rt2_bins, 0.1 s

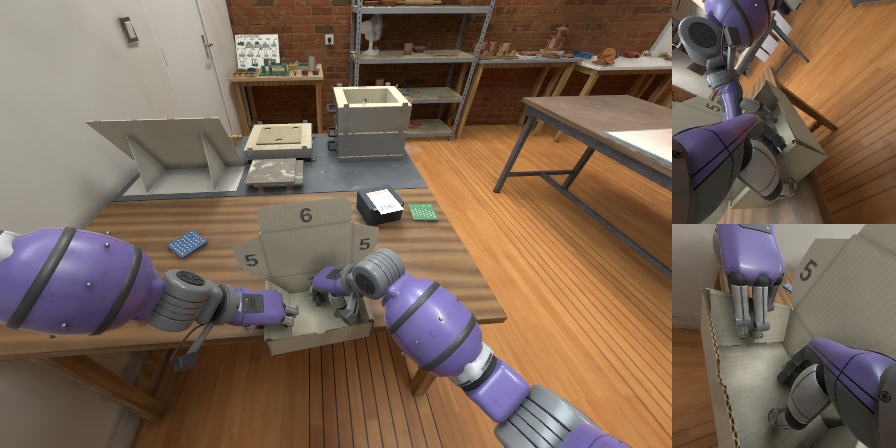R 501 -14 758, 0 0 -100, 69 73 0, 38, tips 15 20 125, 24 73 125, 6 74 125, -10 40 66. L 455 114 782, 29 6 -96, -14 99 2, 40, tips 15 -29 124, 24 -83 125, 7 -84 126, -10 -40 66. Base. Head -4 42. Camera 172 -7 1311, 74 -6 -67, -8 -100 0

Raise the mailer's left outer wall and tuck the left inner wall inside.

0 128 128 128 128 128 128 158 128 128 128 128 128 128 128 128 128 128 128 128 128 128 128 130 128 127 156 128 127 128 128 128 128 128 128 128 128 128 128 128 128 128 128 128
